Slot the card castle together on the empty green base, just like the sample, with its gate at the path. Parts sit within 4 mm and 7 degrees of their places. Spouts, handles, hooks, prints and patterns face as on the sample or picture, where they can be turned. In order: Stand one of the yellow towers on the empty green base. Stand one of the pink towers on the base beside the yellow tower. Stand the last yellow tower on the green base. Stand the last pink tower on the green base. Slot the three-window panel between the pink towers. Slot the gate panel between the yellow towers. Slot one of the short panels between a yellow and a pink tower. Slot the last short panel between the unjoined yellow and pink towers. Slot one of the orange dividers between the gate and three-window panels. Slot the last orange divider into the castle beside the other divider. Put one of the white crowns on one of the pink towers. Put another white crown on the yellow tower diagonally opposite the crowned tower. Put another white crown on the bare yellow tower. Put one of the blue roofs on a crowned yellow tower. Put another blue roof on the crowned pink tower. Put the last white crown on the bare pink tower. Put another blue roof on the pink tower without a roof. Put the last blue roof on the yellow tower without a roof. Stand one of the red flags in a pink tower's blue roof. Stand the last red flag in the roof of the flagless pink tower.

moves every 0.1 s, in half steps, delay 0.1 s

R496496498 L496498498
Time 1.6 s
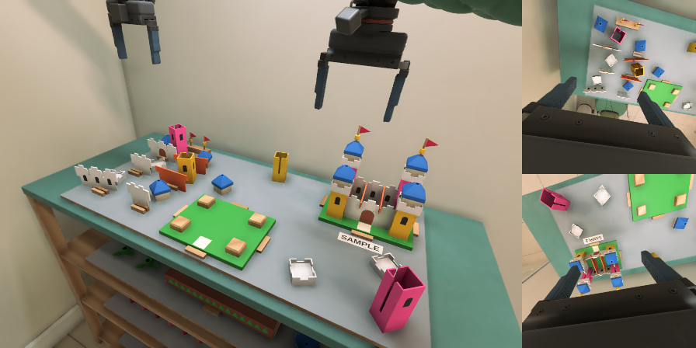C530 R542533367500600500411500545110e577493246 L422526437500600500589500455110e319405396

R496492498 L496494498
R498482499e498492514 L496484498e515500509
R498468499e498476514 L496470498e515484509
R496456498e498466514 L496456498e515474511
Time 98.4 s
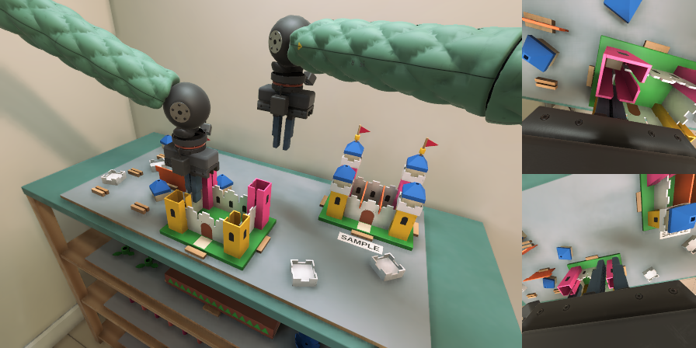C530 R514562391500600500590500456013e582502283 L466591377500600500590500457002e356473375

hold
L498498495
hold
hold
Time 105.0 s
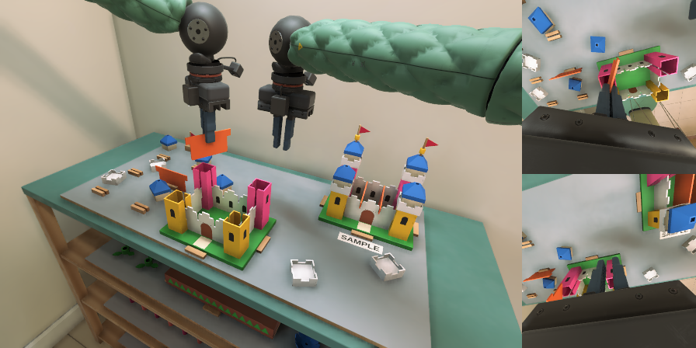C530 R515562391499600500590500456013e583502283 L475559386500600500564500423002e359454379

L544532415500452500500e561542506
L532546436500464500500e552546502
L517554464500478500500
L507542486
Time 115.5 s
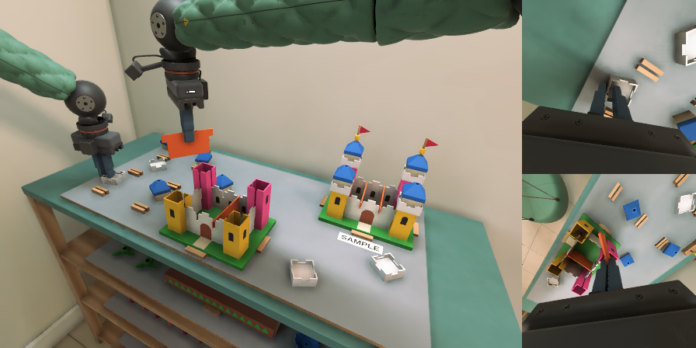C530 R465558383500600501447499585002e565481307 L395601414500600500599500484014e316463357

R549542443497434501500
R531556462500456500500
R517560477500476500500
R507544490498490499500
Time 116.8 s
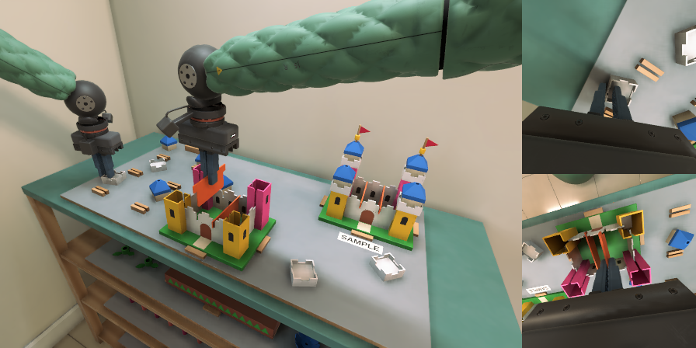C530 R477574370500600500411500545002e576484299 L395601414500600500599500484014e316463357

R497516501
R498524499
R501528498503500499500
R501530498
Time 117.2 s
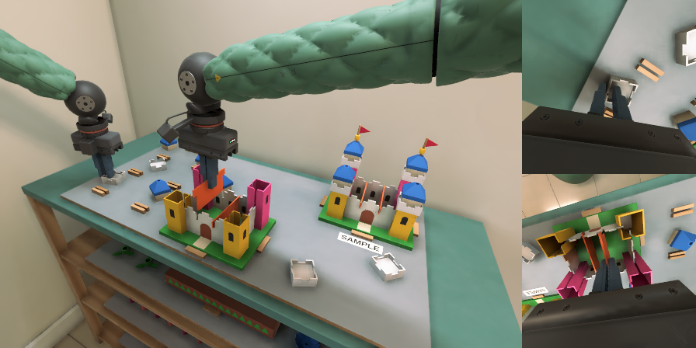C530 R476578370500600499411500545002e575486299 L395601414500600500599500484014e316463357

R500530496
R497530492
R495530487
R496528489
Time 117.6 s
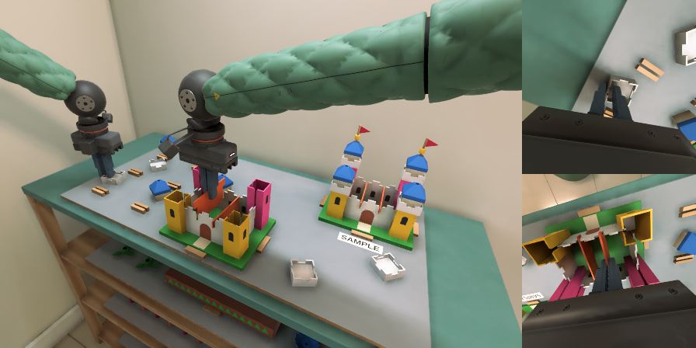C530 R476584370501600501411500545002e573489298 L395601414500600500599500484014e316463357

R498528490
R498528490
R497526492e482528496
R499518493
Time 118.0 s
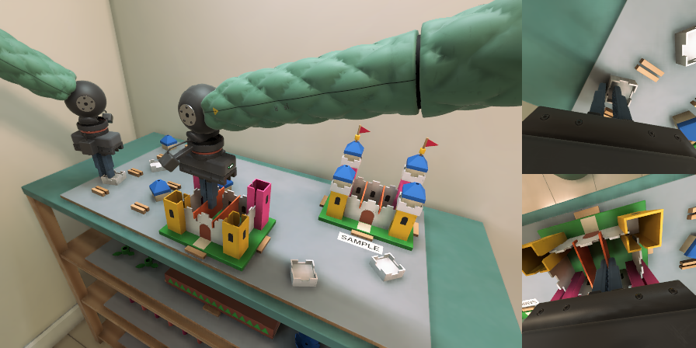C530 R476590369501600501411500545002e572492298 L395602414500600500599500484014e316463357

R498506495
R501502498
R503502504
hold
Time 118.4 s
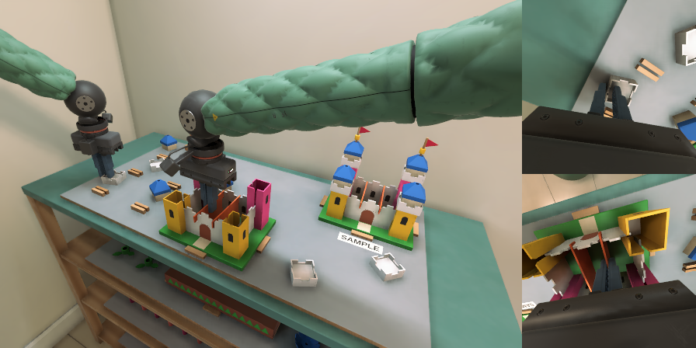C530 R476592369501600500411500545002e571494297 L395601414500600500599500484014e316463357

R504500502502500501500
hold
hold
hold
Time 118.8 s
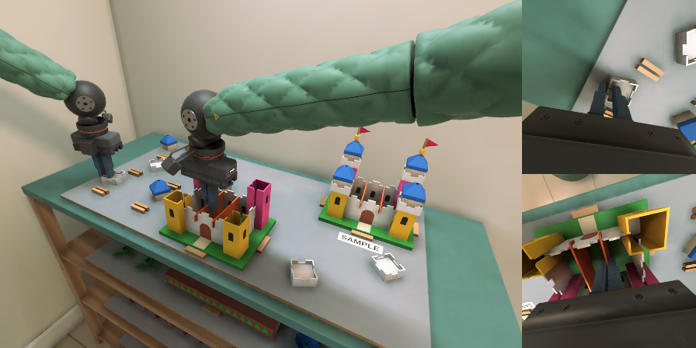C530 R476593370500600500411500545002e571494297 L395601414500600500599500484014e316463357

R503500499501500498512 L501496498500500500486
R503498499
hold
R503498499502500501500 L500496496
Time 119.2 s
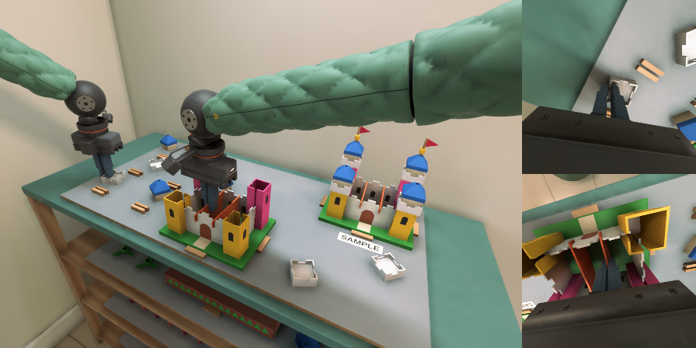C530 R476593370500600500411500545011e571494297 L395602414501600500599499484002e316463357

hold
R502492496 L500492496
R500482496 L502480496
R500468496 L507464494
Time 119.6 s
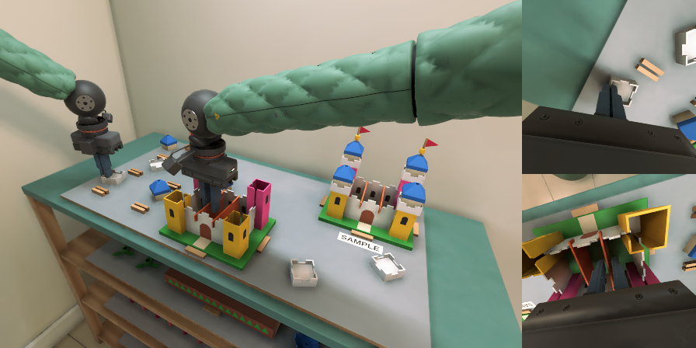C530 R476593370500600500411500545014e571494297 L394601414500600500599500484002e316463357

R504452491500504500500 L528442487500502500500e504486506
R515438483500510500500 L554422479500506500500e513478515
R541440464500526500500 L584418471500510500500e527482523
R568452444500542500500 L603424464500512500500e541494530
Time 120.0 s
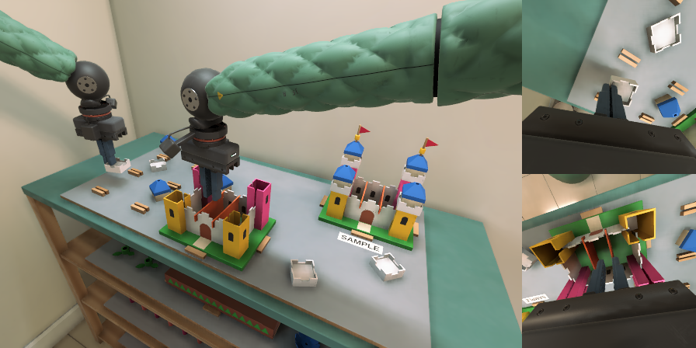C530 R477583369500600500412500548014e575489297 L401590412501600500598499482002e314458356

R586472430499552502500 L612434460499512502500e552500535
R595484425499558502500 L616440459500512500500e563502540
R596496421500560500500 L617448458499514502500e574500546
R595504421500562500500 L617452458498514504500e587502550
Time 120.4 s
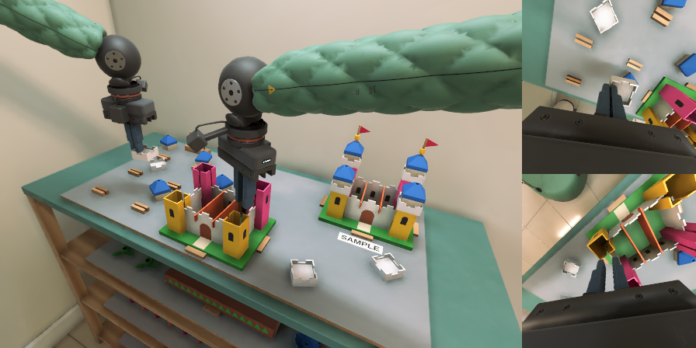C530 R495576355499600501437499577014e594487281 L425575404500600501596500473002e323456363

R595514421500562500500 L617452458497514507500e600504551
R590526425498556499500 L612458460496514509500e607502550
R576544436498548499500 L604466462495512511500e609500546
R559558450500538500500 L589478465494510513500
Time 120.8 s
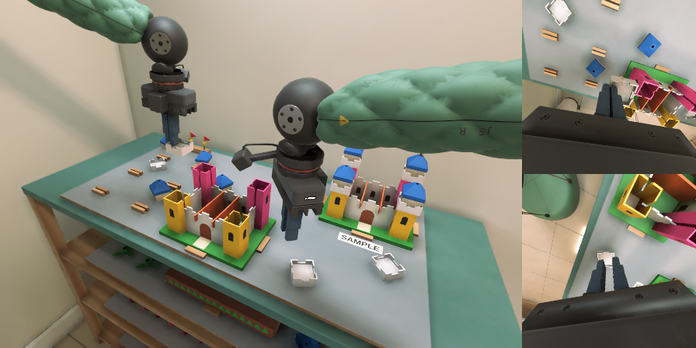C530 R518581336500600500482500598014e609490259 L453565395494600498592505462002e341455373

R534558470500522500500 L567496474495508511500
R516554485500510500500 L544512481496506509500
R503538495 L520520490497502507500
R499522497 L504520495
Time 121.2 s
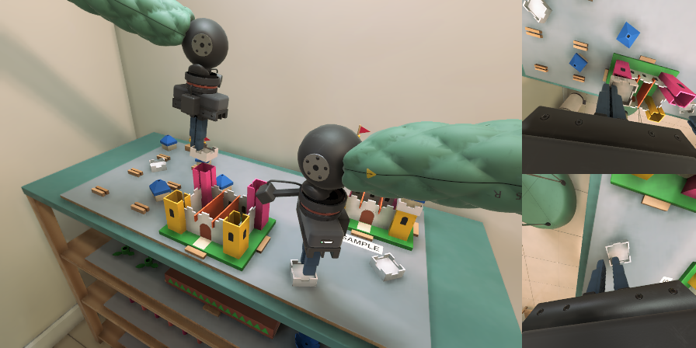C530 R525594331499600500497500600014e612496249 L467565389486599495589511456002e358457379

R498510499 L497512496499500502500
R499504497 L497504496
hold
L501498498
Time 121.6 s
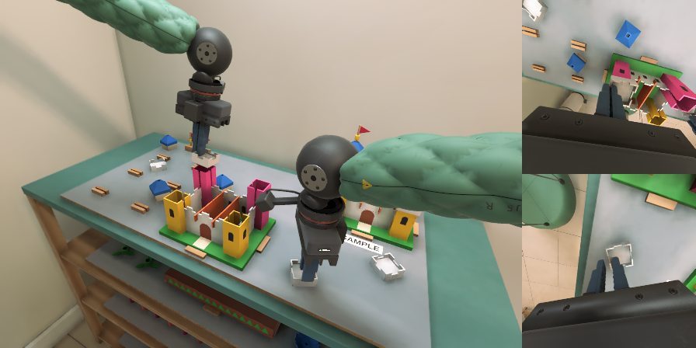C530 R525596331500600500497500600014e611498248 L467568389484599494589511456002e362459379

hold
hold
hold
hold
R499510497 L501504498502502501500
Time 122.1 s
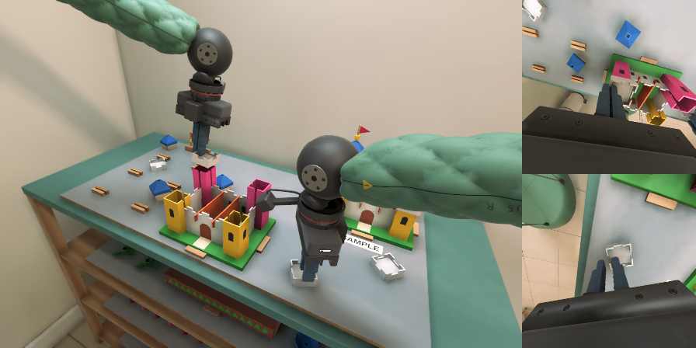C530 R525596331500600500497500600014e611498248 L467568390484599494589511457002e362459379

R499522497 L503510499502504501500
R499524497 L503510499
R501520498 L501506498
L496502494e510500502
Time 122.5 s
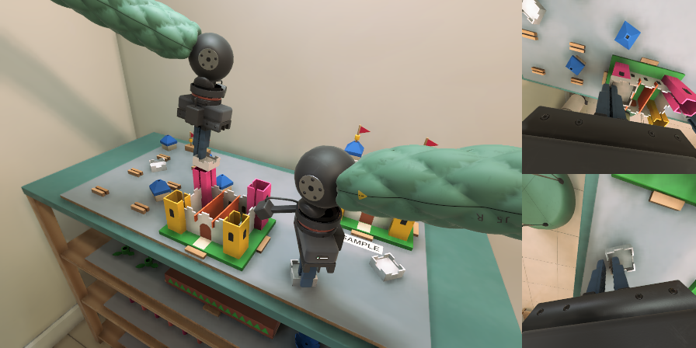C530 R525600331500600500497500600014e610500249 L467570390484599495589512455002e363460379

L491498491
L492500494502500496500
L495504496502500490500
L497506496505500485500
